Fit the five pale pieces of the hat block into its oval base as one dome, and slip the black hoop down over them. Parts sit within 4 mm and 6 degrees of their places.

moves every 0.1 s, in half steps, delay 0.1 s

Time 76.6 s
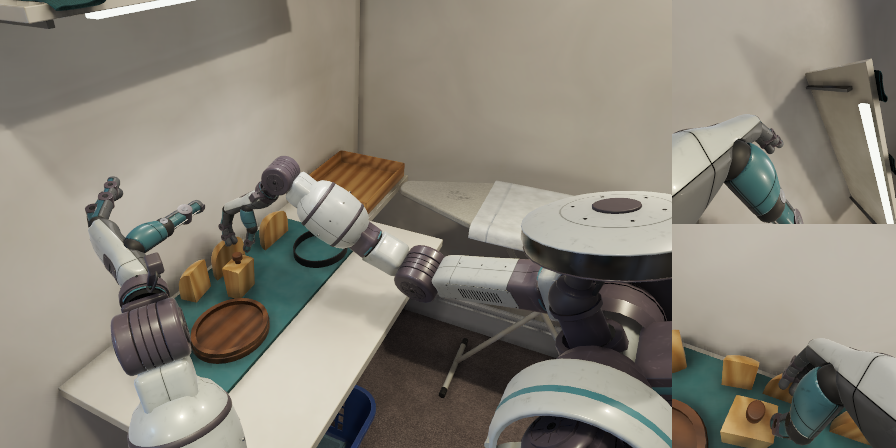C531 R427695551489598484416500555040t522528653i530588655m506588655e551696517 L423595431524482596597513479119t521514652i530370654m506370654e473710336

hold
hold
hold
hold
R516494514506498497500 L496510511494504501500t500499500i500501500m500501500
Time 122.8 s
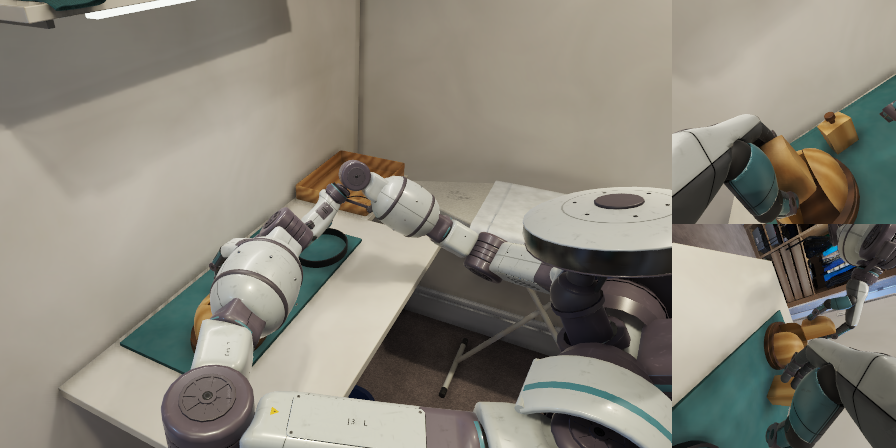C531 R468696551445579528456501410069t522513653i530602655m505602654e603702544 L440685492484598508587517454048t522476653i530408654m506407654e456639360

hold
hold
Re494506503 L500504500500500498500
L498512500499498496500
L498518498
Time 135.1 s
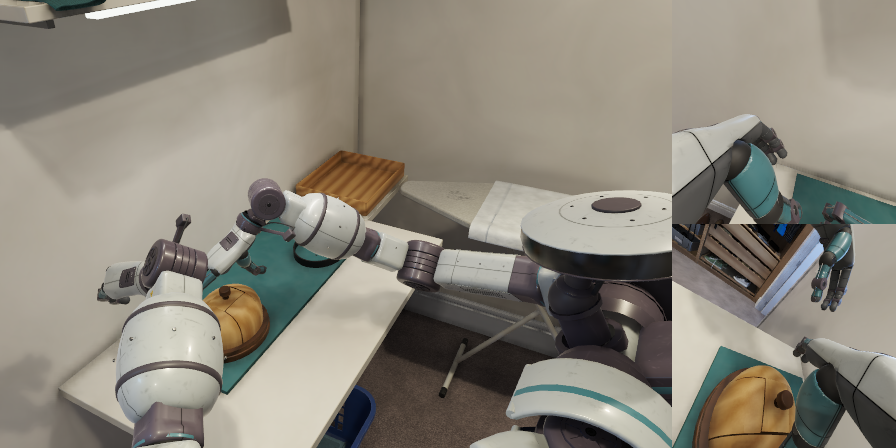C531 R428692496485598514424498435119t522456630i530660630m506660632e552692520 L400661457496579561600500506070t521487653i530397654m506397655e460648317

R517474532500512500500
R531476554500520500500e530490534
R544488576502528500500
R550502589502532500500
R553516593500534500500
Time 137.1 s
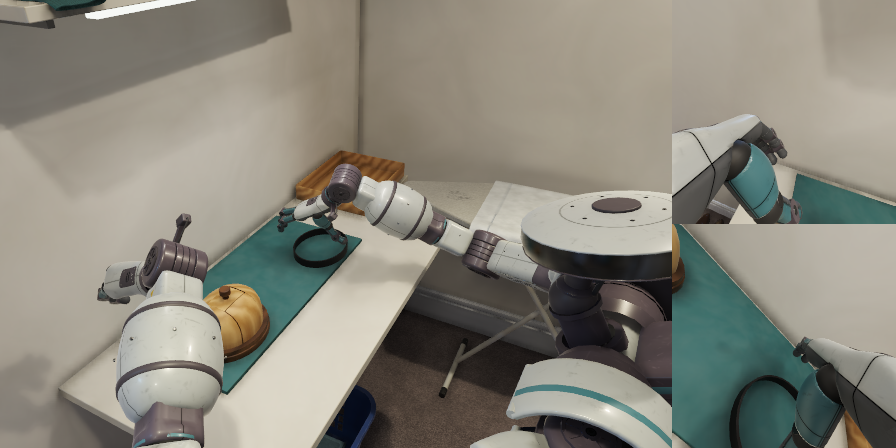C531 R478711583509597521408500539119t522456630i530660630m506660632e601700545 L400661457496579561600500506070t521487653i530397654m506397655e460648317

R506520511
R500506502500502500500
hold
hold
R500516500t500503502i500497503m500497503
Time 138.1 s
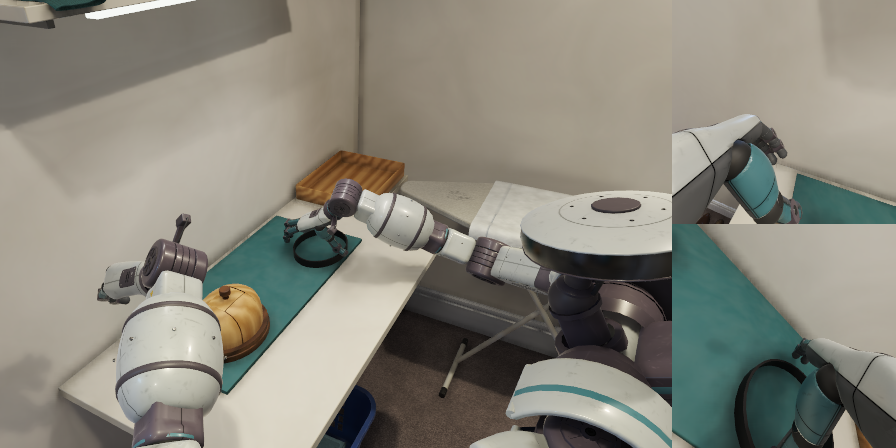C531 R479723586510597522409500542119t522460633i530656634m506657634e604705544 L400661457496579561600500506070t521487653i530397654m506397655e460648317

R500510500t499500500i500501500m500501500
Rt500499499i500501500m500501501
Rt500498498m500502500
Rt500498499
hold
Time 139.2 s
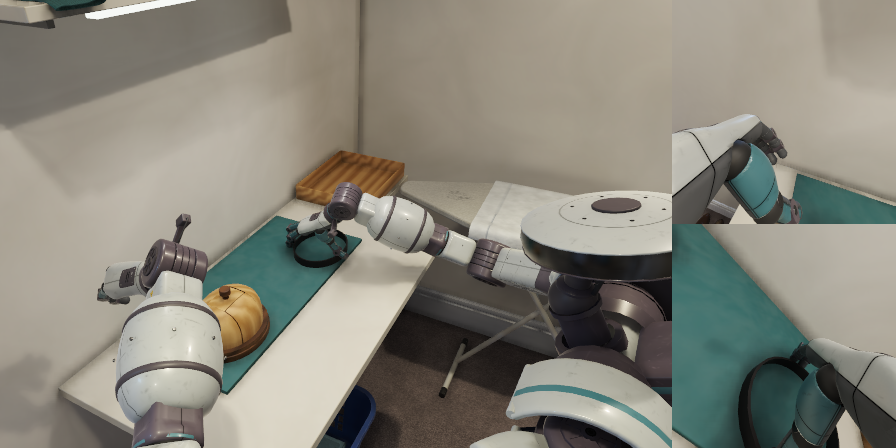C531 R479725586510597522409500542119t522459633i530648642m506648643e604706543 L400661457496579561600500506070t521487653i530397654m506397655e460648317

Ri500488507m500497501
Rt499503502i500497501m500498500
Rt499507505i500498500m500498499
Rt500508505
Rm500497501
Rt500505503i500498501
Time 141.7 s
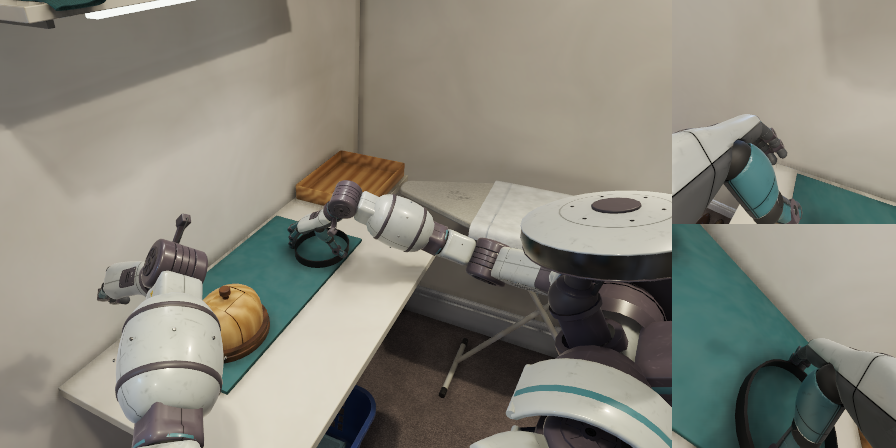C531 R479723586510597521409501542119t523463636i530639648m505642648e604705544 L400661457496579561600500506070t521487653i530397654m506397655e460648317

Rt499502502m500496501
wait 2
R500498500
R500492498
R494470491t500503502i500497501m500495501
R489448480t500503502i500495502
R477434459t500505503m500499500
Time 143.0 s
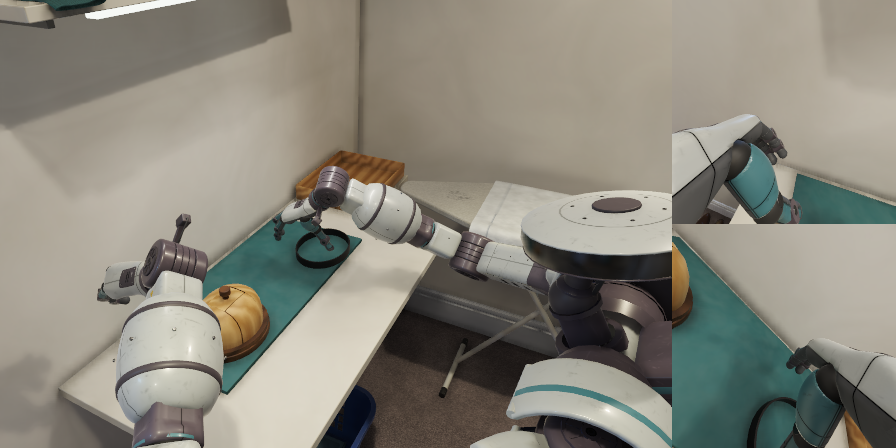C531 R468703566510597522410500543119t522467641i530636650m505637651e591700542 L400661457496579561600500506070t521487653i530397654m506397655e460648317

R458472428t500510506i500496502m500496502
R479486467t500511507
Rt500510505m500499500
R503502504t500505501i500496501m500497501
Rt500499499i501500500m500499500
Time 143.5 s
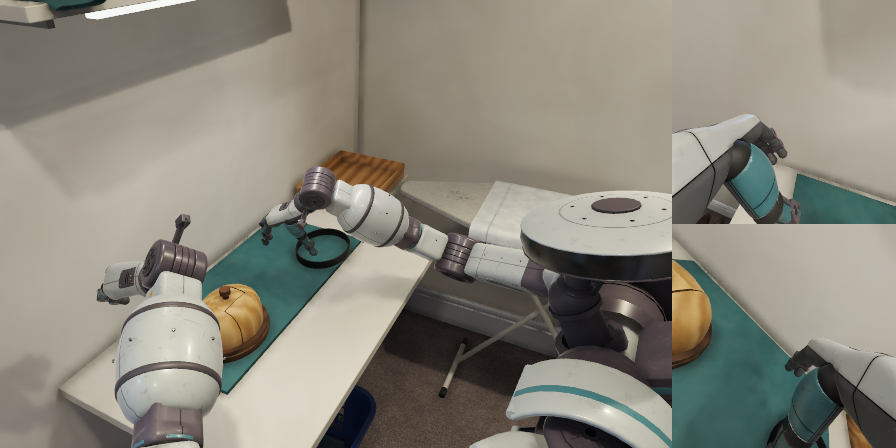C531 R462698555510597522410500543119t521482650i530631653m506633653e580698538 L400661457496579561600500506070t521487653i530397654m506397655e460648317

Rt500501501i500501500m500501500
Rt500505502i500498501m500499500
R503502506i500497500m500500499
R513506520t499494498i500510495m500508495
R529512540498500500500t502479489i500519488m500518488
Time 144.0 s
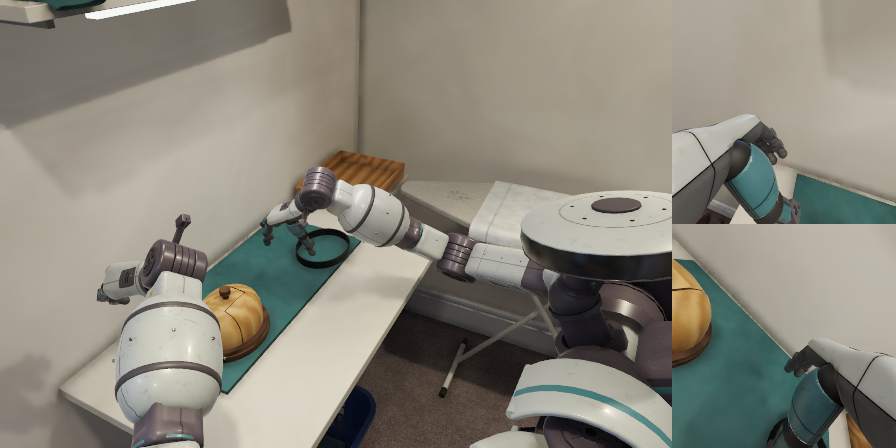C531 R462698555510597522410500543119t522486651i530627654m506631653e581698538 L399661457496579561600500506070t521487653i530397654m506397655e460648317

R542520560496500499500t500476485i500525483m500520486
R550526573496500499500t501484487i500516487m500513490
R550528575496498499500t498493491i500510491m500509492
R550532573t499498496m500505496
R548538571498500500500
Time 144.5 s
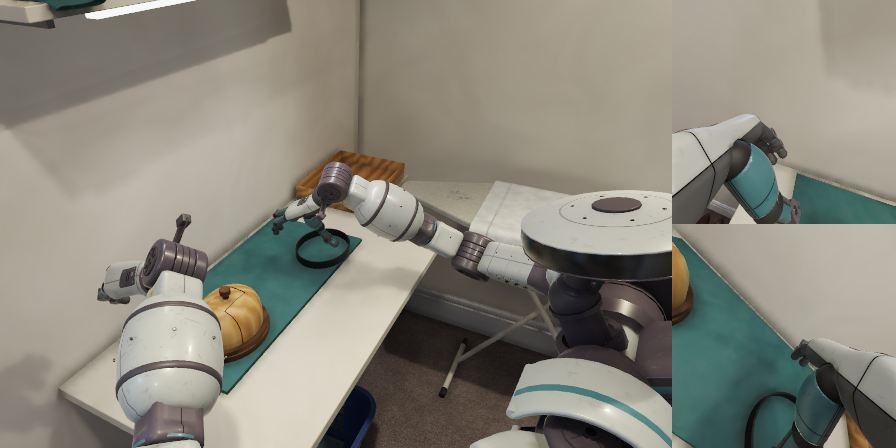C531 R474705572511598519409503542119t522460634i530654636m505654637e592700543 L400661457496579561600500506070t521487653i530397654m506397655e460648317

R542542562496500499500
R529538542
R516528524e523504504
R505516507e513500504
hold
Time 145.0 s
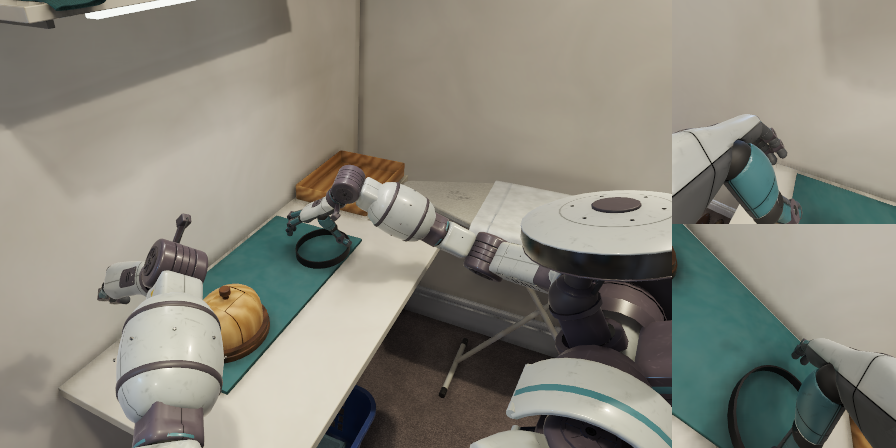C531 R482714584512598516409504542119t521460633i530655634m505656636e603702545 L400661457496579561600500506070t521487653i530397654m506397655e460648317

hold
hold
R500520502
R500538502
R502548502
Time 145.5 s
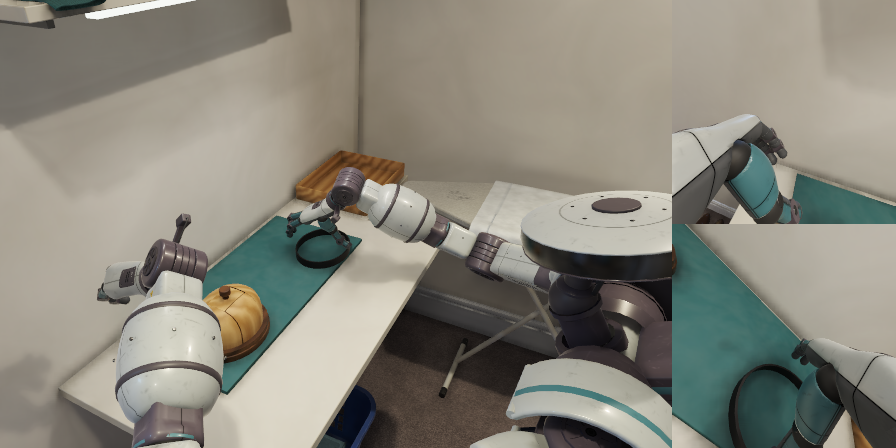C531 R482717584512598517409504542119t521460633i530655634m505656636e603702545 L400661457496579561600500506070t521487653i530397654m506397655e460648317

R500542500500500502500
R500532500
R500522500
R500510500
R500504500
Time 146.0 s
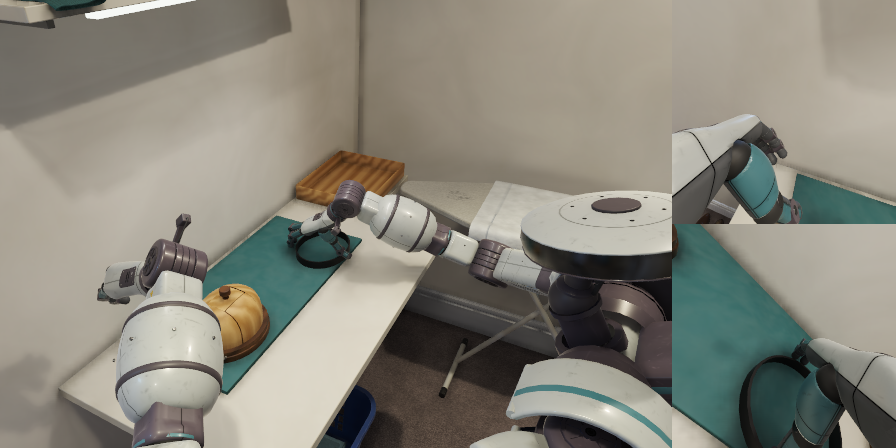C531 R482725584511598517409503542119t521460633i530655634m505656636e606706543 L400661457496579561600500506070t521487653i530397654m506397655e460648317

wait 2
Rt492501502i502495505m500495506
Rt492510509
Rt493515511i502495505m501495506
Rt494519512i501495505m501495506
Rt493525512i500495505
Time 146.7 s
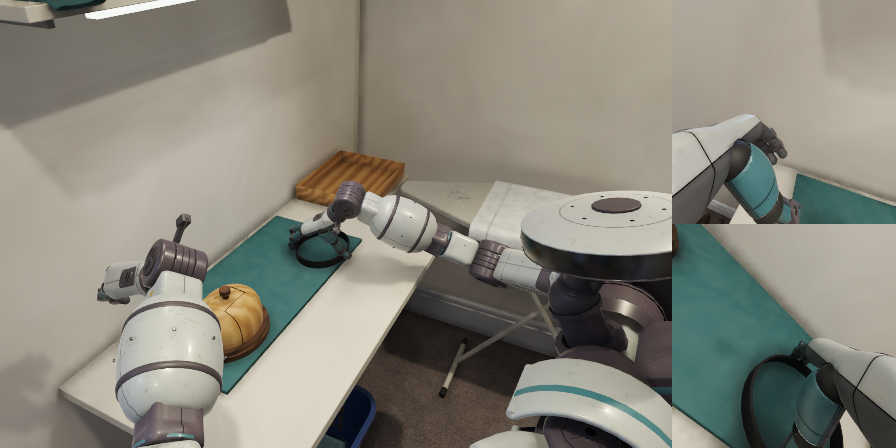C531 R482725584511598517409503542119t514466639i532651639m506653641e606707543 L400661457496579561600500506070t521487653i530397654m505397655e460648317

Rt493529511i500495505m501495506
Rt490533509m500495506
Rt488534507i499494505m500495506
Rt491533506i499494504m499495505
Rt495531506i498494504m498495505
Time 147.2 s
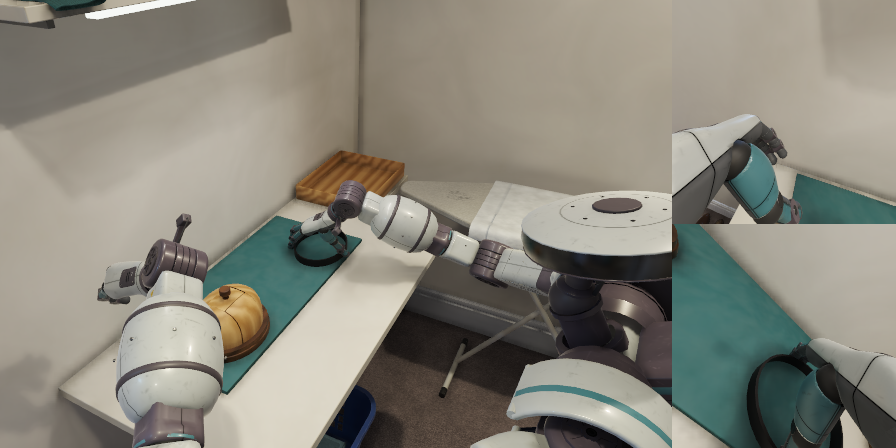C531 R482725584510598517409502542119t501479645i533656639m507661643e606707543 L400661457496579561600500506070t521487653i530397654m506397655e460648317

hold
hold
R500498500
R500488500
R498476498
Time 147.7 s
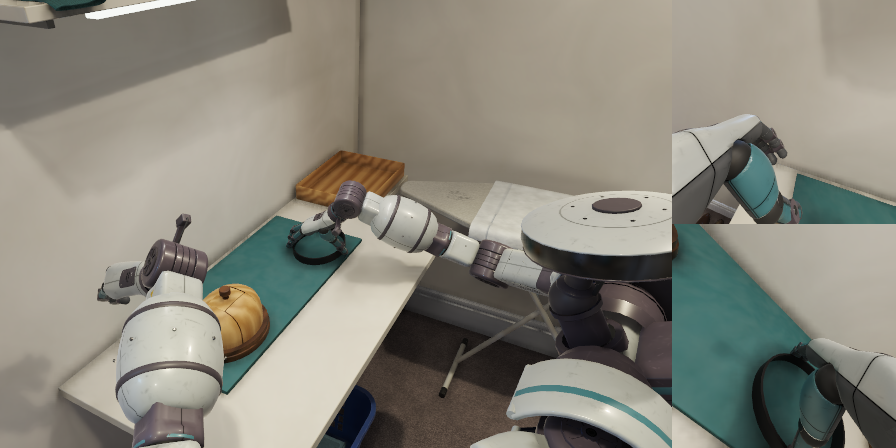C531 R482725584510598517409502542119t494486645i533660637m506667641e606707543 L400661457496579561600500506070t521487653i530397654m506397655e460648317

R497464494
R494452489
R494450485
R494466489
hold
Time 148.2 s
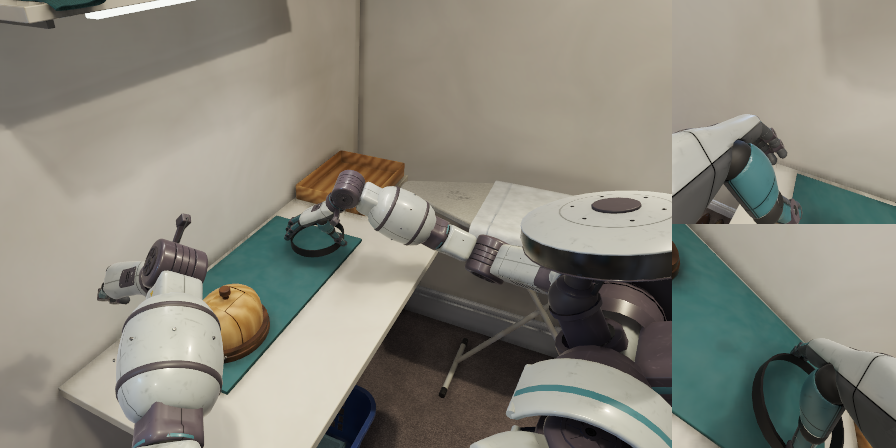C531 R481715582511598517409503542119t494486645i534661636m506668641e603703544 L400661457496579561600500506070t521487653i530397654m506397655e460648317

hold
hold
R494480489
R486462474500502500500
R472450450
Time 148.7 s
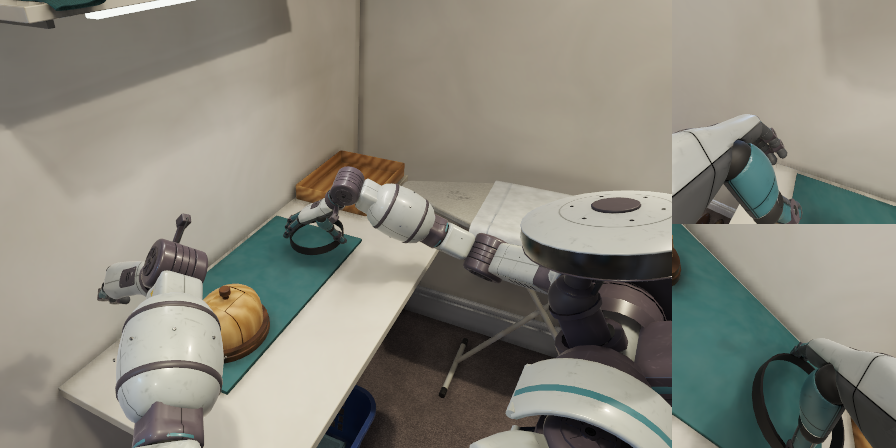C531 R481712581511598516409503542119t494486645i534661636m506668641e602702545 L400661457496579561600500506070t521487653i530397654m506397655e460648317

R460450427500504500500
R452454414500504500500
R450460411500504500500e438488481
R449466409500504500500e438488479
R449468409500504500500
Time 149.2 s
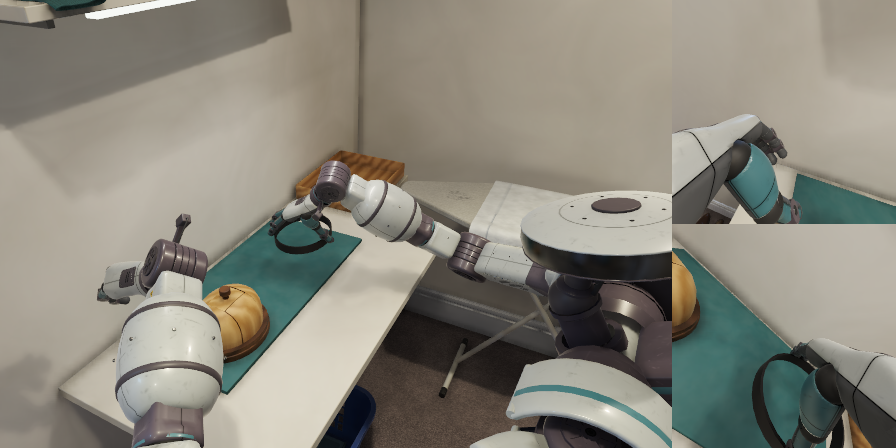C531 R470700562511598516411503545119t494486645i534661636m506668641e588699541 L399661457496579561600500506070t521487653i530397654m506397655e460648317

R449470409500504500500
R449470409500504500500
R449470407500504500500
R449472407502504500500
R447470409502504500500
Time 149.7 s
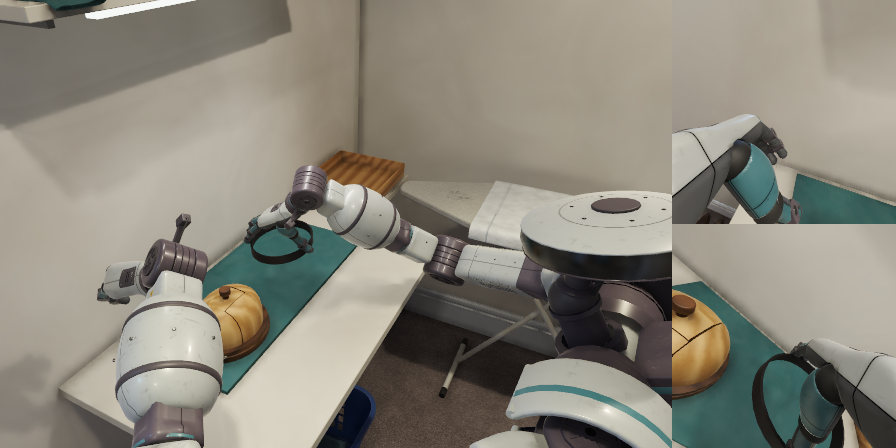C531 R456692538511598516413502549119t494486645i534661636m506668641e570697533 L400661457496579561600500506070t521487653i530397654m506397655e460648317

R447470409500504500500e433476458
R449468409500504502500e434474456
R449472407e436476451
R449476405500502502500e441464459
R449482405500504500500e450440476
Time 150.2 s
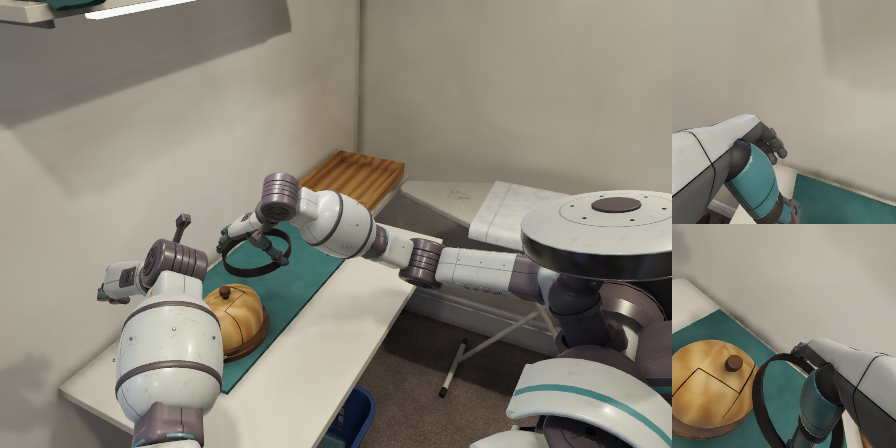C531 R443684513511598516414501552119t494486645i534661636m506668641e551690521 L400661457496579561600500506070t521487653i530397654m505397655e460648317

R449496407500504500500e457428486
R450518411500504502500e466432489
R458550426498504502500e479450495
R471572446498504502500e491480497
R485574472e499512496
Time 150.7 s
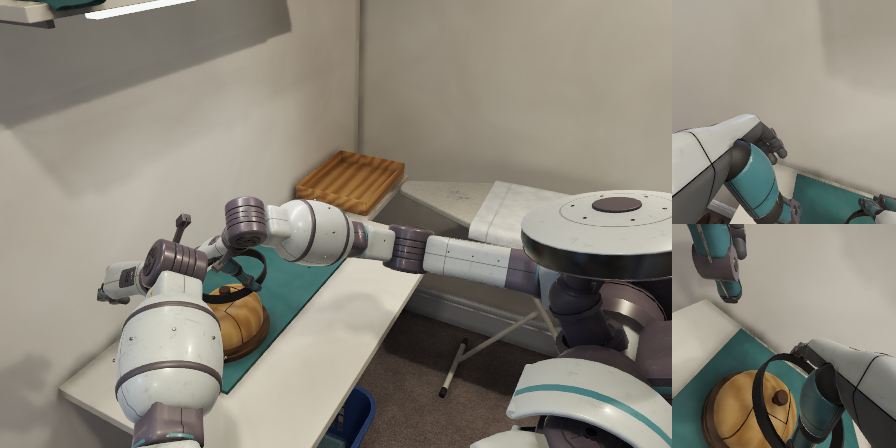C531 R429686489512598517417501555119t494486645i534661636m506668641e540674516 L400661457496579561600500506070t521487653i530397654m506397655e460648317

R494558491e506524499
R500532500
hold
hold
hold
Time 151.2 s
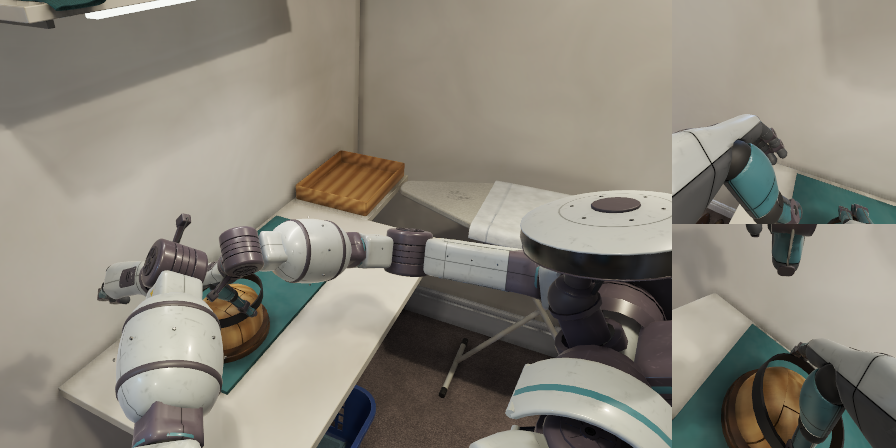C531 R427699485511598516417500556119t494486645i534661636m506668641e541677515 L400661457496579561600500506070t521487653i530397654m506397655e460648317

R498508500498500500500
R498516502496500503500
R498524502
R500526502498500500500
R500526500
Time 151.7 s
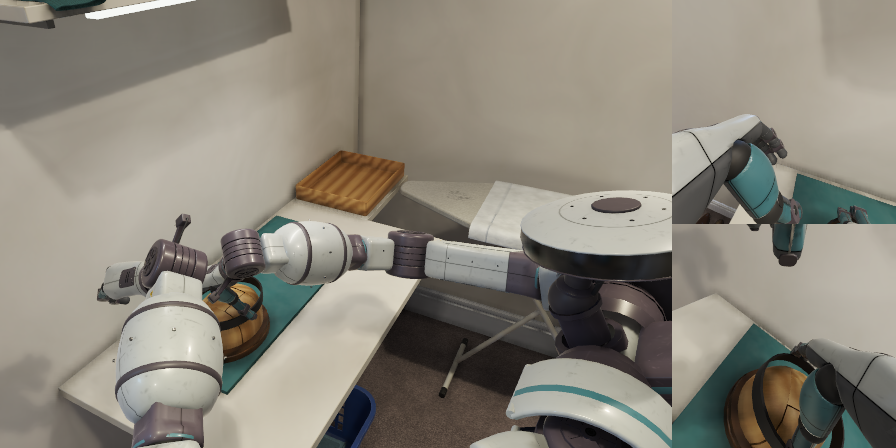C531 R427702485510598514417501556119t494486645i534661636m506668641e542679516 L400661457496579561600500506070t521487653i530397654m506397655e460648317

R500524500
R500522500
R500518500
R500512500
R500508500
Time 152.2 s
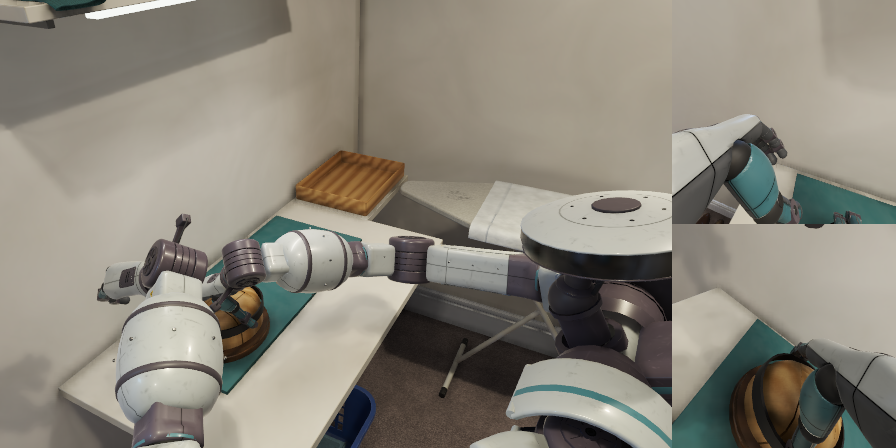C531 R427708485511599514417501556119t494486645i534661636m506668641e543683515 L400661457496579561600500506070t521487653i530397654m506397655e460648317

hold
hold
hold
R499502504t501517505i498492506m499491506
R497500505t500506502i499497502m500497502
R495500507t500500499i500499500m500500499
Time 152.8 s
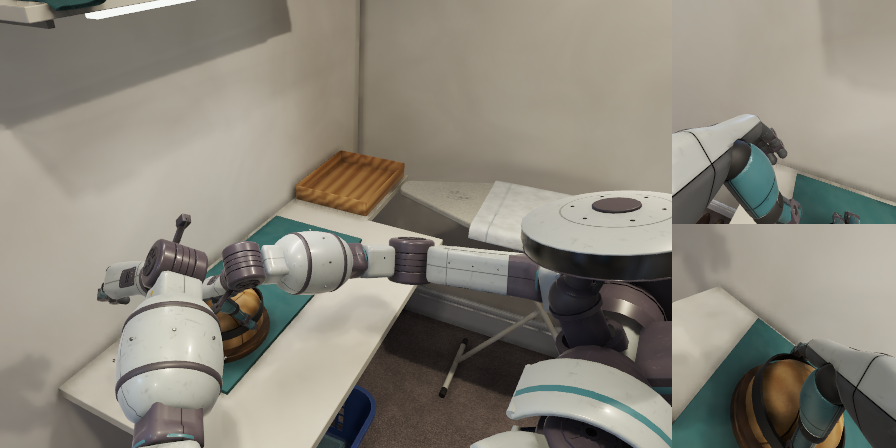C531 R427708485511598514417501556119t495486645i534661636m506669641e543683515 L400661457496579561600500506070t521487653i530397654m506397655e460648317

R493500507i500500499m500500499
R491498507i500501499m500501499
R491498506t500503500i500502499m500502499
R493496505t505496498i499500499m500498500
R495496505t511486494i498500498m500498498
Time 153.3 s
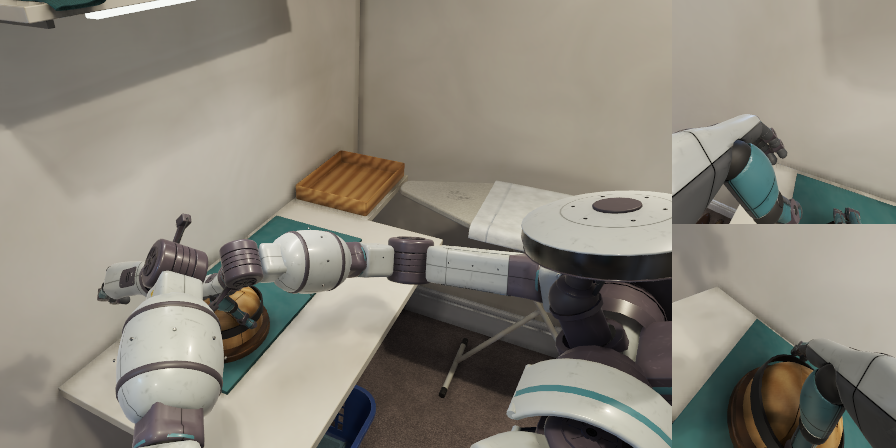C531 R426708486511598514417501556119t496479641i534663634m506670640e542683514 L400661457496579561600500506070t521487653i530397654m506397655e460648317

R497492505t515479489i497501495m500494495
R498492500t519479489i498499497m500495494
Rt514488493i498496500m500497496
Rt509495498i499495503m500495499
R500500500m500495501
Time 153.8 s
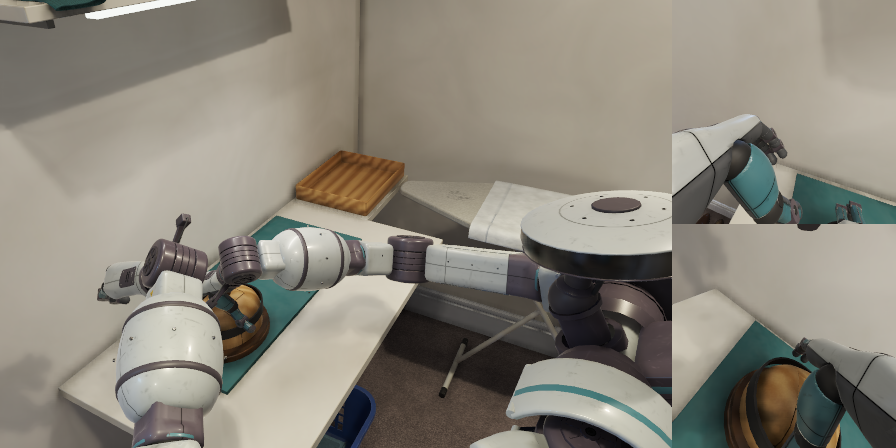C531 R425706487510599514417501556119t518457631i531659632m506662634e542682514 L400661457496579561600500506070t521487653i530397654m506397655e460648317

Rm500495501
Rt501500500i500499500
Rt501502501i500499500
R502490502
R507472505496500503500t500503502e506486513
R516458514487498508500t500502502 L509506503
